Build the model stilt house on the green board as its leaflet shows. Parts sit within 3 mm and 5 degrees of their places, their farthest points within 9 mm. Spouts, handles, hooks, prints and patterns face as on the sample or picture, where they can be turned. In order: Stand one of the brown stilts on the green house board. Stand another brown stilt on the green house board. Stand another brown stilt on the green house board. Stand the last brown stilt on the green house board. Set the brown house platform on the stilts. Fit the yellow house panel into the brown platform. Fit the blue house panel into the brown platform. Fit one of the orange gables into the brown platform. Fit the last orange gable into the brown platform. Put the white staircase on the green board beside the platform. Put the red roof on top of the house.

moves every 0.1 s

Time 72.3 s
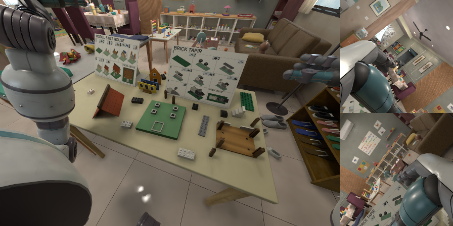C548 R584533320437511576577506563119t521486652i530630654m506630655e602630211 L410505390531496595594517470119t521513652i530370654m506370654e383617302 E534548

hold
Ri499500500m500498500
Ri497500500m500476498
Ri494500500m501446482
Ri493500499m502434454
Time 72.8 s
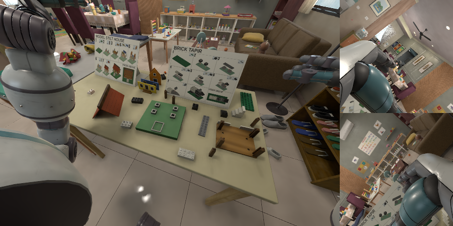C548 R584533320437512576577506563101t521486652i525629653m506588644e602630211 L410505391531496595594517470119t521513652i530370654m506370654e383617302 E534548

Rm502453449
Rm502480464
hold
Rm500498492
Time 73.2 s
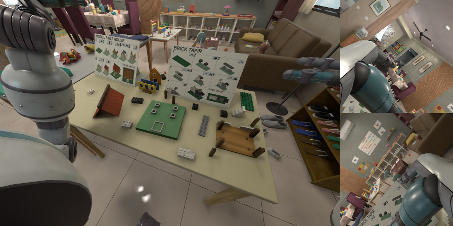C548 R584533320437512576577506563083t521486652i522625654m508555598e602630211 L410505391531496595594517470119t521513652i530370654m506370654e383617302 E534548

Ri499499500m500499494
R498501502500500499500t500503501i499496500
R494502505499499497500t500507501i500493500m500500498
R486504511498497493500t500510501i500493499
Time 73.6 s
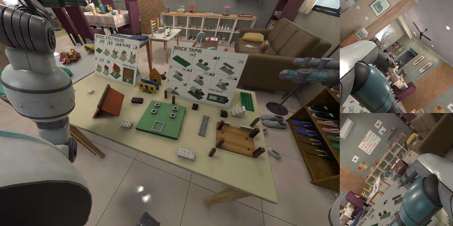C548 R583534321436514576577504564074t522492653i521617656m508554593e602630211 L410505391531496595594517470119t521513652i530370654m506370654e383617302 E534548

R478506518497496488500t500511501i500493499
R472508523497495484500t500510500i500493499
R469508525496495482500t500510500i500492500
R468508526496494482500t500511500i500490500
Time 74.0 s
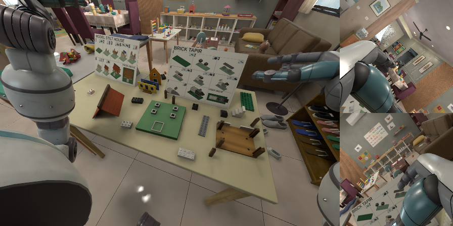C548 R571538330436532570572491569055t522505653i521607655m508554593e607625217 L410505391531496595594517470119t521513652i530370654m506370654e383617302 E534548

R468508525496494482500t500511500i500489500
R468509525495494482500t500511500i500489500
R468508524495494481500t500510500i501489500
R469508524496494481500t500510500i501490500
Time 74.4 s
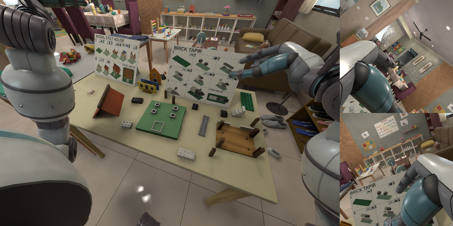C548 R560542339441550563563480575038t522516653i522595655m508554593e611616229 L410505391531496595594517470119t521513652i530370654m506370654e383617302 E534548

R470508524496494481500t500509500i501489500
R469508524496494481500t500510500i500493500
R469507523496494481500t500510500i500495500
R469508523496494482500t500499500i500499500
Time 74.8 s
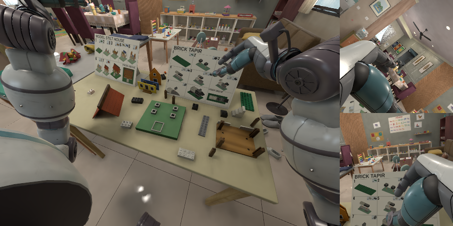C548 R547546349452569555549469582021t521528654i523585655m508554593e612606242 L410505391531496595594517470119t521513652i530370654m506370654e383617302 E534548

R470508523495494482500t501507498i502488498m500500498
R469508523495494482500t500502500i500498500m500501500e498469533
R469508523496494481500t500504500i500499500m500500501
R469508523496494481500t499502501
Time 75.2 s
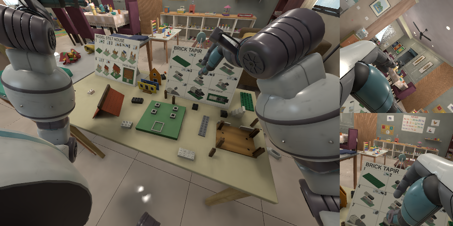C548 R534551359471584545530463588015t522532653i523581655m508554593e611594256 L410505391531496595594517470119t521513652i530370654m506370654e383617302 E534548

R468509523496493481500t500509498i501491498m500500499
R468509523496494482500t500501500i500501500m500501500
R468510523496494482500t500499500m500500501
R468510523496494482500t500497501m500500501e482469532
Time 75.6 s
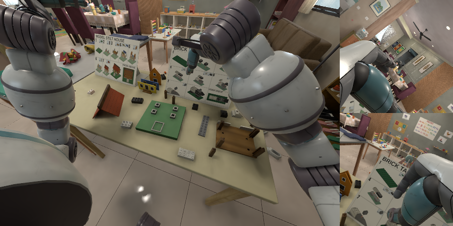C548 R524555367488592538514463592012t522535653i524580654m508555593e605582269 L410505391531496595594517470119t521513652i530370654m506370654e383617302 E534548

R467510524496494481500e481468531
R468512523496494481500e478470529
R468514522496494482500e475473527
R470516521496494482500e475476524
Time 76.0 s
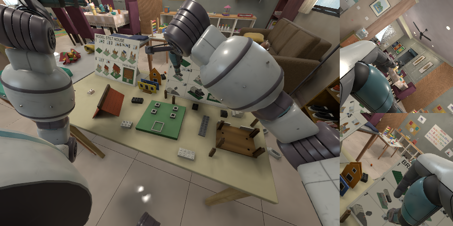C548 R512560377510594532497468595014t521534653i523582654m508555593e596569282 L410505391531496595594517470119t521513652i530370654m506370654e383617302 E534548

R472518520496494482500e477472522
R474522517496493482500e482461520
R476525515496493482500e486450518
R479527513496493482500e486447516
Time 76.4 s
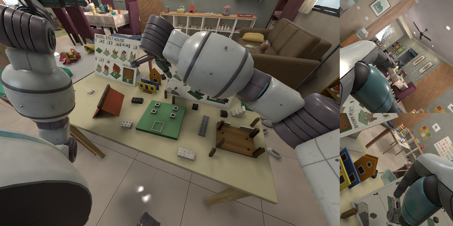C548 R501570385535589528479479595014t522534653i523582654m508555593e587554291 L410505391531496595594517470119t521513652i530370654m506370654e383617302 E534548

R482530512496494482500e481454515
R485533509496494483500e479472512
R489535506496494483500
R494530503497495487500
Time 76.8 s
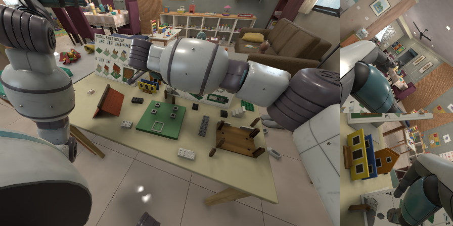C548 R496583388555579526467491594014t522534653i523582654m508555593e579541296 L410505391531496595594517470119t521513652i530370654m506370654e383617302 E534548

R497521501498497492500e490511503
R500511500499498496500e495513501
Re499508500
hold
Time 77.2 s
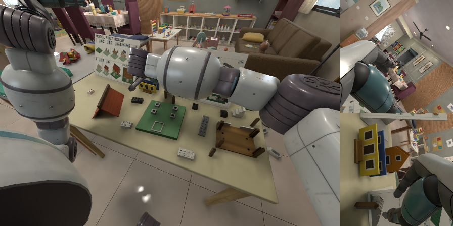C548 R496587388559576527465494593014t522534653i523582654m508555593e576544297 L410505390531496595594517470119t521513652i530370654m506370654e383617302 E534548

hold
R499500500
R500504500
R501509499500501500500
R502517498
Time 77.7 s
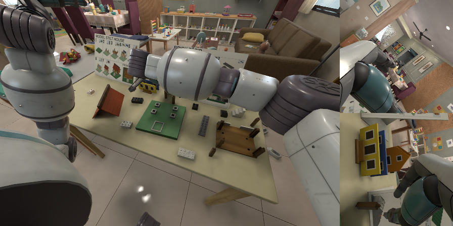C548 R496589388559577527465494594014t522534653i523582654m508555593e576545297 L410505390531496595594517470119t521513652i530370654m506370654e383617302 E534548

R502522498499501500500
R502526499e501511498
R501525500t500503500
R500519500t500506500i500497501e499514498
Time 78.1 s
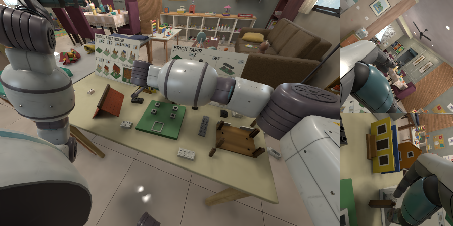C548 R497599388559577525466495594013t522534653i523582654m508555593e576550296 L410505390531496595594517470119t521513652i530370654m506370654e383617302 E534548

R500514500t500506500e499517498
Rt500505500i500495500e500511498
Rt500505500i501493500
R500500500t500504500i501493500
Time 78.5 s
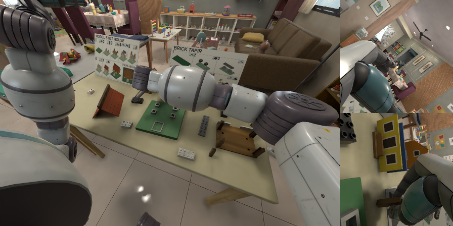C548 R497602388559577525466495594005t522541653i523578655m508554593e576555295 L410505390531496595594517470119t521513652i530370654m506370654e383617302 E534548

Rt500505500i501494500
Rt500501499i500497499
R500500500t501506498i501493498m500500498
Rt501511496i502488496m500499496
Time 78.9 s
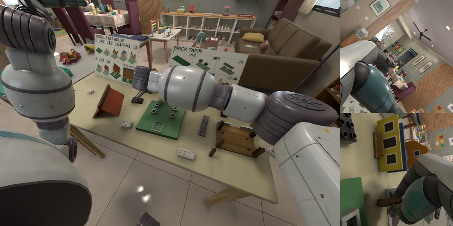C548 R497602388559577525466495594001t521543653i524573655m508555593e575555295 L410505391531496595594517470119t521513652i530370654m506370654e383617302 E534548

Rt501515495i502486495
Rm500500496
Ri502486495m500500496
R500499500t502513496m500500496
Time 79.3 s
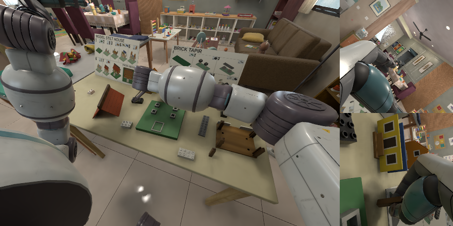C548 R497602388559577525466495594000t521544653i524572655m508554587e576555295 L410505391531496595594517470119t521513652i530370654m506370654e383617302 E534548

R500494500m500500496
R500488499500499501500
R501478496500494501500m500500496
R504470492501488502500
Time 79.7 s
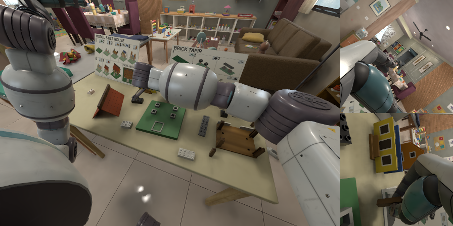C548 R497598387558577527463495593000t521544653i524572655m508554583e578553295 L410505391531496595594517470119t521513652i530370654m506370654e383617302 E534548

R509466484502483502500m500500496e540483485
R513468476502481503500e548485479
R517472468501480503500m500501498e553488473
R520478464501480503500e555492467
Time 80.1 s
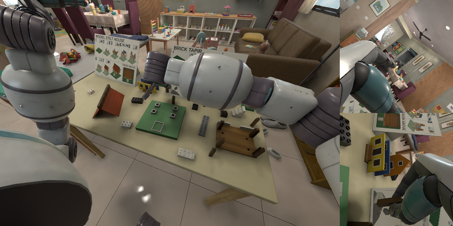C548 R500586381548578541444491582000t521544653i524572655m509554580e596547287 L410505391531496595594517470119t521513652i530370654m506370654e383618302 E534548

R522483461501480503500
R522490459501480503500
R521498462500480502500
R518506468500480502500e543502459
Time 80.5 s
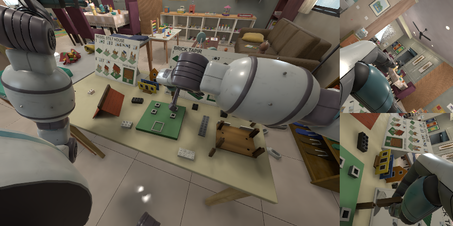C547 R509580363530578555421487560000t521544653i524572655m509555579e617547271 L410505391531496595594517470119t521513652i530370654m506370654e383618302 E534548

R514516477500480503500e534505463
R510523484501482503500e527508468
R506522492500488502500
R503518497500493501500
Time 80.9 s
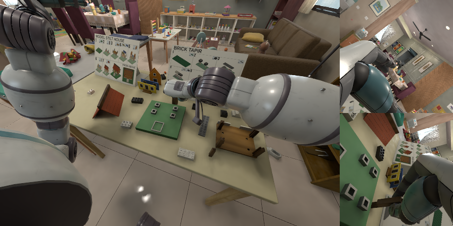C547 R512587356514578561410484540000t521544653i524572655m509555579e628549258 L410505390531496595594517470119t521513652i530370654m506370654e382617302 E534548

R500509500
R500504500
R500500500499500501500
hold
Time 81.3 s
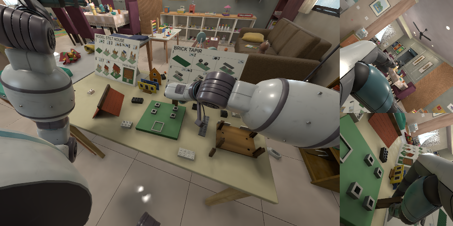C548 R512590356511578562409484537000t521544653i524572655m509555579e629550257 L410505390531496595594517470119t521513652i530370654m506370654e383617302 E534548

hold
R499505500
R497509501501499499500
R497511501
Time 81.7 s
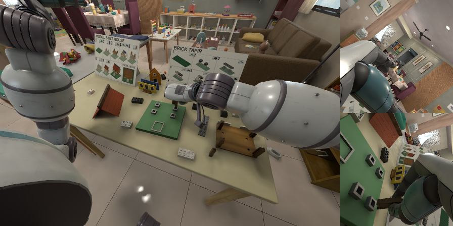C548 R512591356511578562408484537000t521544653i524572655m509555579e628552258 L410505390531496595594517470119t521513652i530370654m506370654e383617302 E534548

R498509501501499500500
R499506500
hold
hold
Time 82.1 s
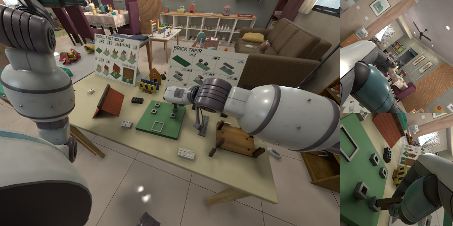C548 R511594356510578562408484536000t521544653i524572655m509555579e628554257 L410505390531496595594517470119t521513652i530370654m506370654e383617302 E534548

hold
R500500501
hold
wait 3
R500501500500501499500
